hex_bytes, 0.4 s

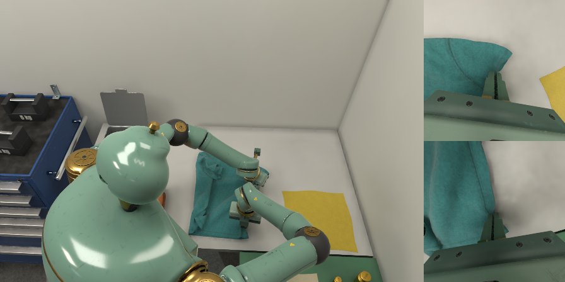R 111 1116 599, 1 100 4, 98 0 -22, 2. L 177 1114 804, 27 89 37, 82 -1 -58, 3. Base. Camera 1131, -1 74 68, 100 1 0

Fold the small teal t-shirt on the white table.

7F67DE805800800800FB87FF7DF7FF8077FD80AF6F800800800
